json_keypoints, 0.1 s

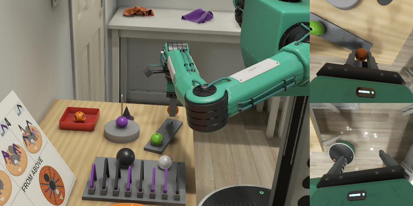R 401 -528 1154, 0 0 -100, 0 -100 0, 110. L 433 47 866, 0 -1 -100, -20 -98 1, 35. Base. Camera 692 1273 1493, -14 -89 -43, -99 14 4
{"right": {"points": [401.3, -528.3, 1274.1, 401.0, -463.1, 1154.2, 401.0, -593.1, 1154.0]}, "left": {"points": [433.6, 47.4, 986.1, 427.4, 19.9, 866.2, 438.6, 73.6, 865.9]}, "base": [0.0, 0.0, 0.000]}

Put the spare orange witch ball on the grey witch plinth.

{"right": {"points": [401.1, -528.2, 1274.2, 400.9, -463.1, 1154.2, 401.0, -593.1, 1154.1]}, "left": {"points": [443.2, 49.5, 1034.3, 437.2, 23.0, 914.5, 448.0, 74.9, 914.2]}}
